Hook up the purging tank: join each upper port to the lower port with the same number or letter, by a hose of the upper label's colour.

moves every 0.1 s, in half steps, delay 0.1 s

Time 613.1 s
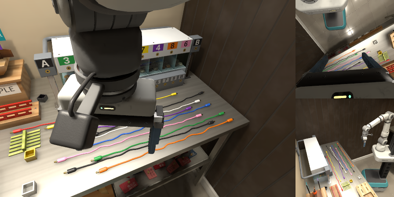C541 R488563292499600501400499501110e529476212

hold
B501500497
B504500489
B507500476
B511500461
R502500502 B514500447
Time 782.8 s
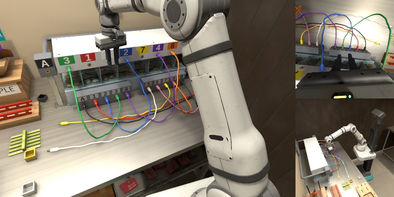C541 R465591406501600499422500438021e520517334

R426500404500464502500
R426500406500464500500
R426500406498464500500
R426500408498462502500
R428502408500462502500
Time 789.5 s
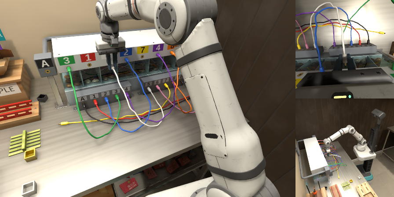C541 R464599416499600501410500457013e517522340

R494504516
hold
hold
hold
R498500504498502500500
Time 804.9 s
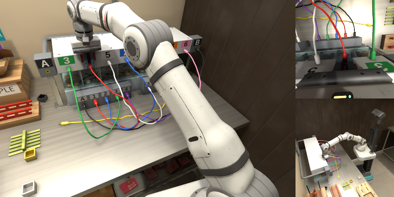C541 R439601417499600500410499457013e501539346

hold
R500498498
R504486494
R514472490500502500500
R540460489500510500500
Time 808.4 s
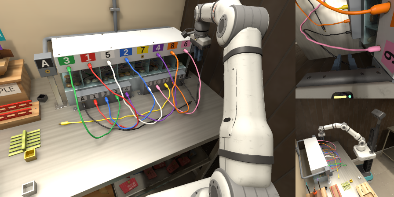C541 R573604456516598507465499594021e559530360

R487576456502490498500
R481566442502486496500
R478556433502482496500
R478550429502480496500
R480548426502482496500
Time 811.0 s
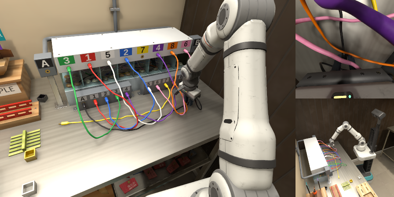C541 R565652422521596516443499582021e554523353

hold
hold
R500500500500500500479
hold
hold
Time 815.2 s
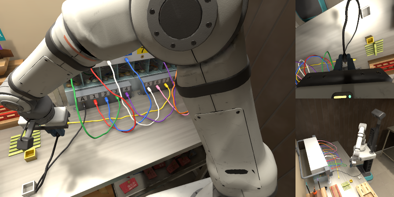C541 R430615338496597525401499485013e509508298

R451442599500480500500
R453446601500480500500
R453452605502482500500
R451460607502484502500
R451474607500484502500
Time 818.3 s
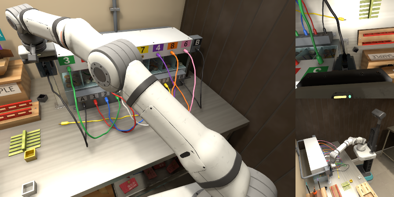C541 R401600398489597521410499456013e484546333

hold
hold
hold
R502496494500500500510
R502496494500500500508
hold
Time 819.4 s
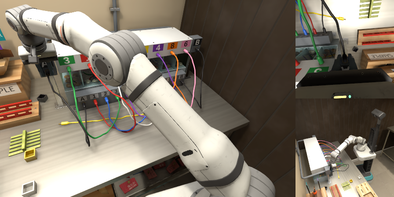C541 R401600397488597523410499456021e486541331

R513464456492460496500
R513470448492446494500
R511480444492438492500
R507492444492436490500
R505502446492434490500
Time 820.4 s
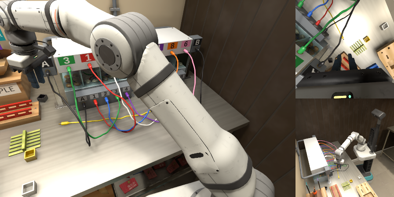C541 R406597372493600501489501401021e489531324

R502590486500456492500
R502610492500476496500
R502624498
R508624506
R516614512
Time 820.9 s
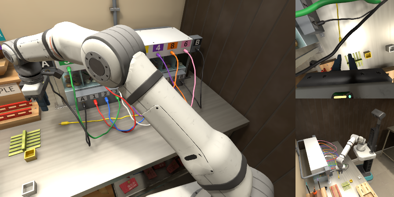C541 R406623369499600500521500402021e484538325

R525590521
R533562527
R531532525
R525512519
R512502510
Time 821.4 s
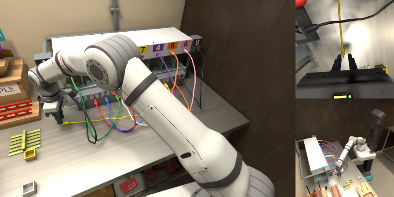C541 R413645375499600500521500402021e483543330

R504500504
hold
hold
R500514498
R500528498
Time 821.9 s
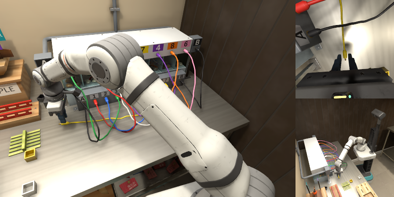C541 R414645376499600500521500402021e484543331

R500532500
R502526500
R502518500
R500510500500500500479
R500504500
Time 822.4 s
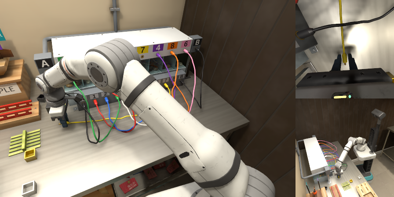C541 R414652376499600500521500402021e482546332

hold
hold
R500498498
R508490488
R517482472
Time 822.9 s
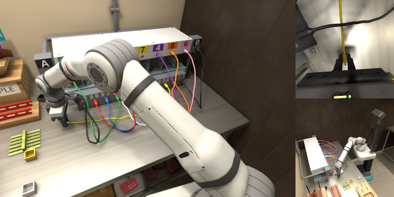C541 R415652375499600500521500402013e482547332

R533474447500506502500
R548470425500510502500
R560470406500512500500
R565474396500514498500
R567480394498516498500
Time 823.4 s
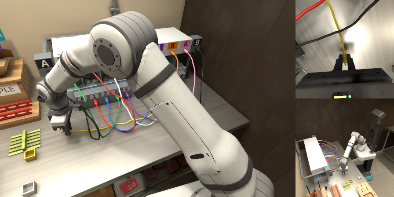C541 R426645357498600501513501401013e490530322

R569482394498518500500
R580482404500520500500
R592482418500520498500
R607482443498520498500
R617482469498520500500
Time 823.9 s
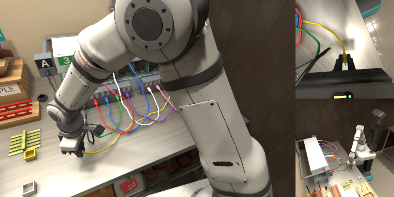C541 R449641332499600501496501400013e504513307

R622482499498522500500
R621482521500524498500
R617482541500524498500
R615484553500522498500
R613484557500524498500
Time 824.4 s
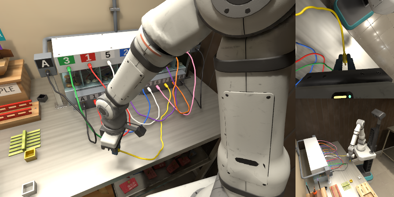C541 R481636336498600500474500403013e525502304

R613484557500524498500
R614484559502524498500
R614484559502524498500
R612484559500524498500
R612484561500524498500
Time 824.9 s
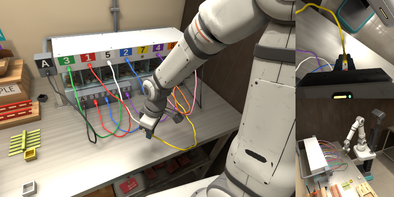C541 R509632350498600501455500410013e541498304

R610482565502524498500
R604476573502524498500
R584464586500524498500
R561454598500524498500
R525446607500522498500
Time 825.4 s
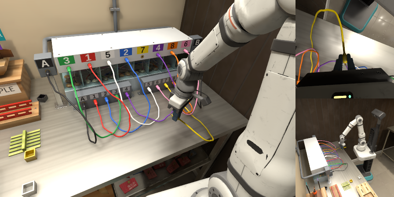C541 R536626369498600501436500423013e551498307

R491440610500522498500
R461438603500522498500
R440440596502522500500
R430442590502520500500
R428446590502518500500
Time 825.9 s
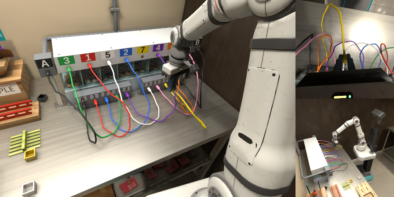C541 R530608399499600501420500440013e548502318

R428454596500518502500
R428462598500516502500
R433476600500514500500
R438488598502514500500
R450500587502512502500
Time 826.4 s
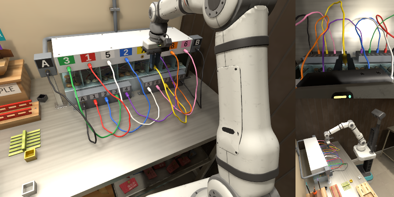C541 R510598424500600501412500452013e539512336

R462508571502508502500
R475512551
R485510534
R492504516
hold
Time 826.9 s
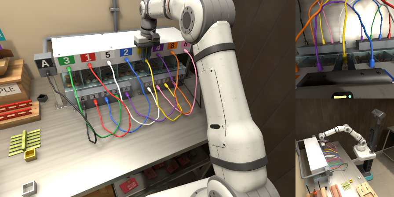C541 R502601439499600501410500457013e533525351

hold
hold
hold
R500500506500502500500
R498500510
R496500512
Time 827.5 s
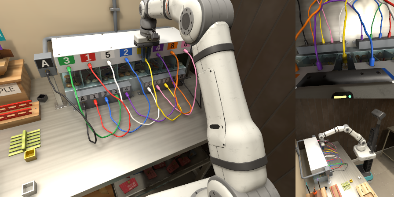C541 R502600440499600502409500458013e532526352

R494500514
R490498518
R491500520
R489500524
R489500526
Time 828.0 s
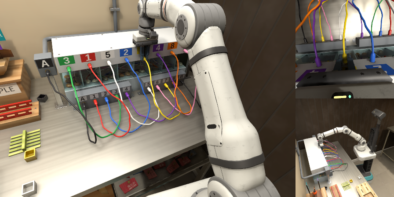C541 R500601443499600501409499458013e531530356

R489500528
R489502528
R489502526
hold
R494500512
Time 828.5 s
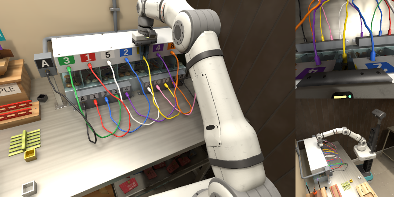C541 R500601445500600498410499457013e530534359

R502500500
R502500496
hold
hold
R502500496500500500510
R502500496500500500508
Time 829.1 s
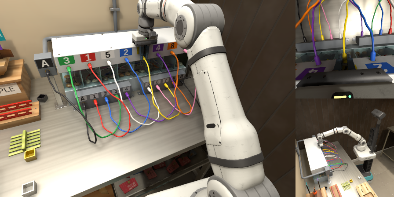C541 R500601445499600502409500458013e531530356

hold
hold
R502496498
R504484496
R508468486498500498519
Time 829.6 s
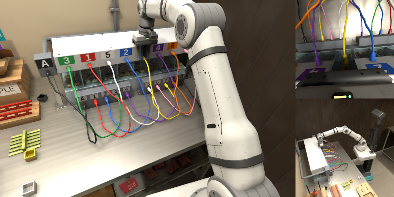C541 R500600444499600502409500458021e531530355

R517446460
R526432435500500500540
R538426411500500500540
R543430399
R545438393
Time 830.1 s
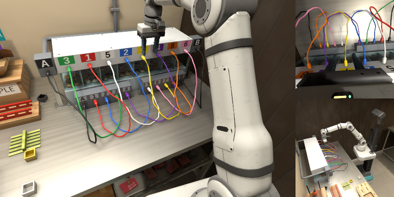C541 R507584428499600501409500458052e536517343

R545446395
R540458407
R532468425
R521478449
R513486468
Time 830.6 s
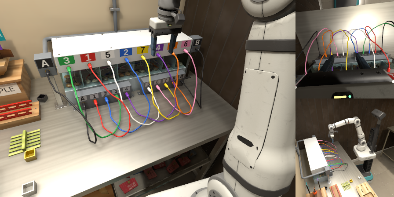C541 R517573406499600501409500458069e545501317

R506494486
R502498496
hold
hold
hold
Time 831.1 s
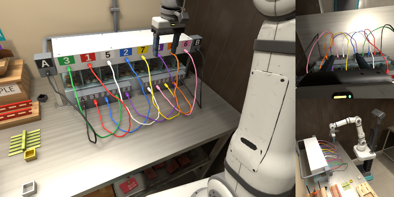C541 R519571402500600501409500458069e547500313

hold
hold
hold
hold
hold
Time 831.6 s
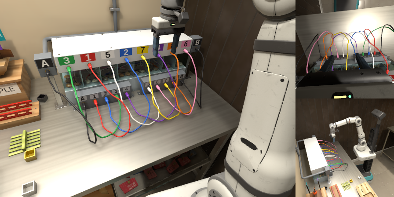C541 R519571402500600501409500458069e547500313

done
